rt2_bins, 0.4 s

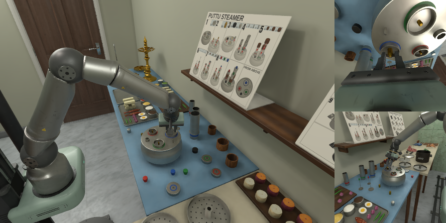R 581 14 969, 15 39 -91, -94 35 0, 25. Base. Camera 320 -647 1510, 30 80 -52, 93 -37 -4

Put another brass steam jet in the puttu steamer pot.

0 128 128 137 128 128 128 186 128 128 128
